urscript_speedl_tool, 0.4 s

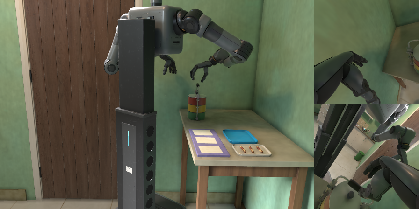R 269 253 1741, -24 97 5, -97 -24 4, 42, tips 16 17 123, 26 75 125, 6 75 125, -15 73 121. L 90 232 1893, -1 100 0, -63 -1 -77, 96, tips 17 13 122, 29 -106 123, 6 -107 125, -18 -107 121. Base. Camera 1343, 0 24 97, 100 -2 0

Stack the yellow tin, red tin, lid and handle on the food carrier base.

speedl(in_tool([-0.005, -0.074, -0.123, 0.00, 0.00, 0.00]), a=5) # right
rq_move(132) # right
set_thumb([0.003, 0.006, 0.000]) # right
set_index([0.000, -0.002, 0.000]) # right
set_middle([0.000, 0.000, 0.000]) # right
set_ring([0.000, 0.004, 0.000]) # right
speedl(in_tool([0.000, 0.000, 0.000, 0.00, 0.00, 0.00]), a=5) # left
rq_move(0) # left
set_thumb([0.000, 0.000, 0.000]) # left
set_index([0.000, 0.000, 0.000]) # left
set_middle([0.000, 0.000, 0.000]) # left
set_ring([0.000, 0.000, 0.000]) # left
set_base([0.000, 0.000, 0.000])
